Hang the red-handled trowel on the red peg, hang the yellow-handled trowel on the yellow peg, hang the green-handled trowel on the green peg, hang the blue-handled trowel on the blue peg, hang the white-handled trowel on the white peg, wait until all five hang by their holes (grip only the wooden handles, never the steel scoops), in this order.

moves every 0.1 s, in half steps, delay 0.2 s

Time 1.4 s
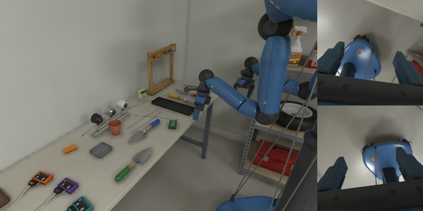C529 R630655545494600505599506511094e688616486 L553655495492599507545497589094e615622441

hold
B501500501
B504500503
B509500506
B513500509
B517500511
B521501514
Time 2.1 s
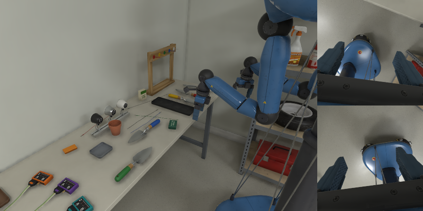C529 R629655547494600505599506512094e687616490 L552655495492599507544497590094e615622444

B525501516
B528501518
B530501521
B532501523
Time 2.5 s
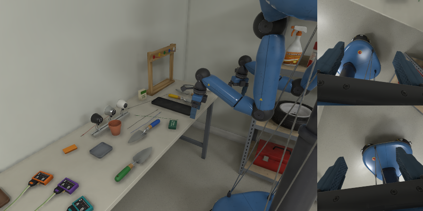C529 R622655555494600505598506516094e682616502 L548655501492599506540497592094e613622452

B535501524
B538501525
B539501526
B539501527
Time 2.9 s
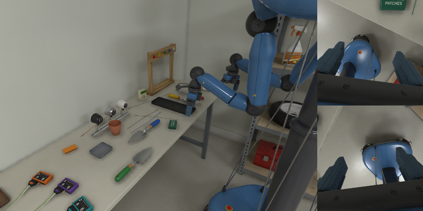C529 R611655567493600504597506524094e675616519 L541655507491599506533497594094e609622464

B540501527
B540502527
B539502527
B538501526
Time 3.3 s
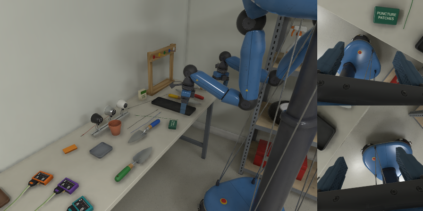C529 R598655580493600504595506532094e665616538 L533655515491599505525497597094e604622477

B537501525
B535501524
B533501523
B531501521
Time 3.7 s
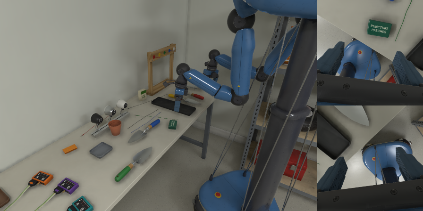C529 R583655591493600503592506539094e654616554 L524655521491599504517497598094e599622489

B528501518
B524500516
B520500514
B516501512
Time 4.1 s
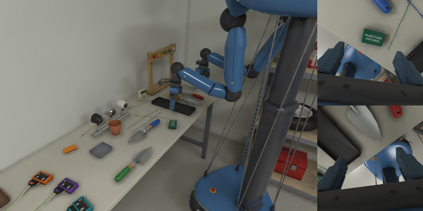C529 R572655600493600503589506545094e646616566 L517656526490599504511498599094e594622498

B513501509
B508500505
B504500502
hold
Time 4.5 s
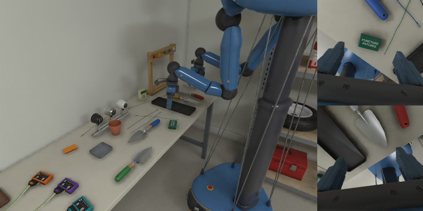C529 R565655603492600502588506548094e641616571 L513656527490599503508498600094e591622501

hold
hold
hold
hold
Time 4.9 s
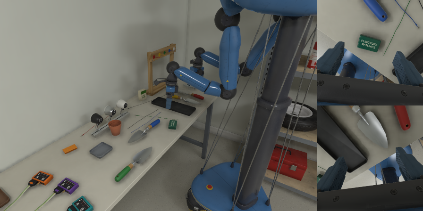C529 R565655603492600502588506548094e641616571 L513655527490599503508497600094e591622502

hold
R500504500 L500504500
R501516499e500516500 L501516499e500516500
R501530499e500534500 L501530499e500534500
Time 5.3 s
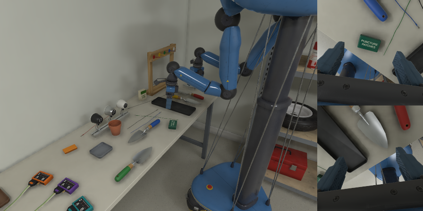C529 R565655603492600502588506548094e641616571 L513656528490599503508497600094e591622502

R500542500e500542500 L500542500e500542500
R499550501e501542499 L499550501e501540499
R500546500e501540499 L499546501e501540499
R500542500e500540500 L500542500e500540500
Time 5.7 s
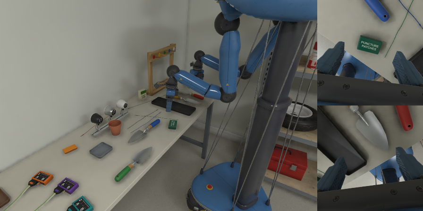C529 R565662603492600502588506548094e641622571 L513662527490599503508497600094e591628502

R500540500e500540500 L501540499e500540500
R501540499e500540500 L501540499e500540500
R500536500e500540500 L500536500e500540500
R500538500e500540500 L500536500e500540500
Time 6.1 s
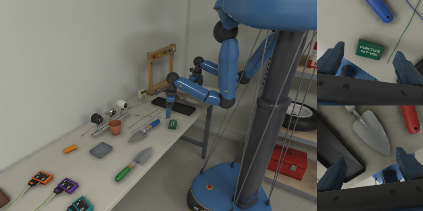C529 R565673603492600502588506548094e641633571 L513674527490599503508497600094e592639501

R500534500e499540501 L500532500e497540500
R500520500e499534501 L500520500e496534501
hold
hold
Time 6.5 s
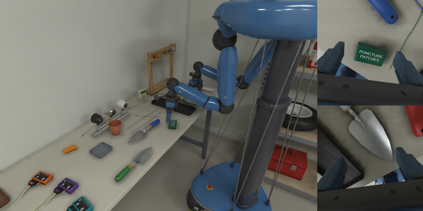C529 R565681603492600502588506548094e641642571 L513681527490599503508497600094e591647502

hold
hold
hold
R501500501500504500460
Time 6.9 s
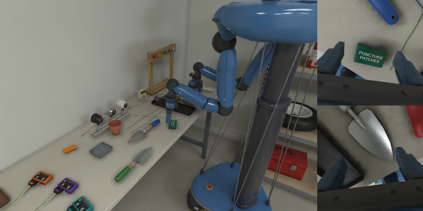C529 R565681603492600502588506548094e641642571 L513681527490599503508497600094e591648502

R503498503500512500460
R505496506500526503460
R509494510500542506460
R512496513500554506500
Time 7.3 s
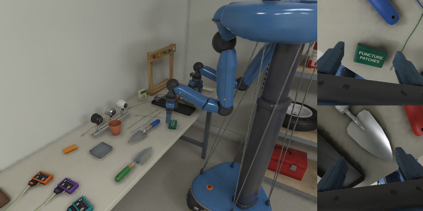C529 R565680604492600503592506538078e641642571 L513681527490599503508497600094e591648502

R513496518498562507500
R513498520498566510500
R516498520498568510500
R518500522497568508500
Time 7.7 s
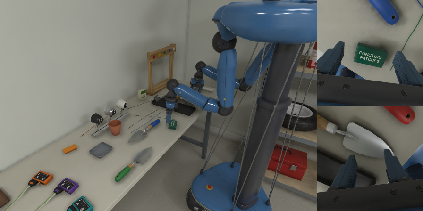C529 R568680608488599507599513493052e645643571 L513681527490599503508497600094e591648502

R518500522495568510500
R519502523497568511500
R519504523495566513500
R519502523494566514500
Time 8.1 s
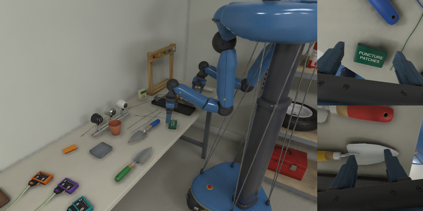C529 R572680613485598511580519444052e649644570 L513681527490599503508497600094e591648502

R519502523494566514500
R518502522494566514500
R518502522494566514500
R518502522492566515500
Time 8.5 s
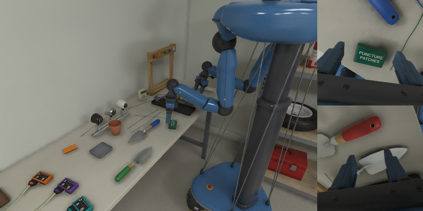C529 R576680618481597515540522411052e653646570 L513681527490599503508497600094e591648502

R516502520491566517500
R513504518491564517500
R514504515491564517500
R509504513489566518500
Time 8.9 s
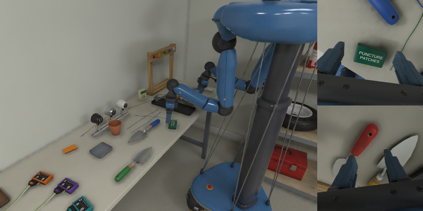C529 R580681623478596519488517402052e657646569 L513681527490599503508497600094e591648502

R507506510489564518500
R503508506491556517500
R503506503492544512500
R501504501495528510500
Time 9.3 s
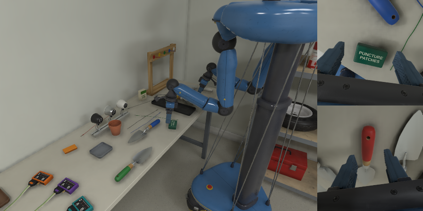C529 R582682625475594523443505418052e659647567 L513681527490599503508497600094e591648502

R500502500497514506500
R500500500499506501500
hold
hold
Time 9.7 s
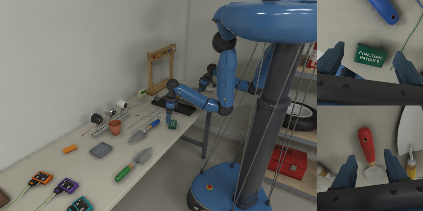C529 R582683625474594524431500427052e660647567 L513681527490599503508497600094e591648502

R500512503
R500524506 L500500500
R498532510
R497538511
